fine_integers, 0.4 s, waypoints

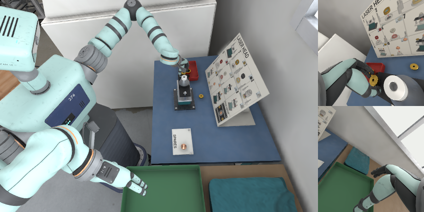R 480 -139 351, 0 0 -100, 100 0 0, 81, tips 13 -10 103, 18 89 104, 3 90 105. L 422 472 157, 1 0 -100, -22 -97 0, 35, tips 12 -16 104, 18 -63 106, 3 -63 105. Base. Camera 636 -160 801, -32 48 -82, 91 41 -11
48049,-13868,35064,-22211,-22206,43,8060,1260,-1033,10330,1784,8897,10428,338,8961,10529,42181,47183,15727,31190,-3515,100,3459,1219,-1604,10437,1819,-6337,10556,328,-6309,10489,0,0,0

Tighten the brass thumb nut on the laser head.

48030,-13872,35076,-22204,-22205,43,8060,1258,-1031,10331,1785,8895,10429,337,8960,10529,42067,47141,15705,29647,10422,-8,3493,1227,-1569,10438,1817,-6375,10553,327,-6371,10486,-4,-3,-1
